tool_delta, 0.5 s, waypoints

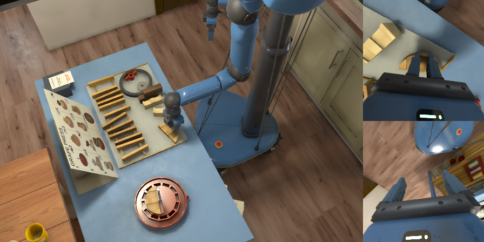R 131 1466 1423, 0 100 0, -7 0 -100, 94. L -63 1538 876, 0 100 0, 67 0 -75, 21. Base. Camera 2355, -2 86 51, 100 2 0

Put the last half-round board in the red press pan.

R500500500 L487516480500500500479 B500500500
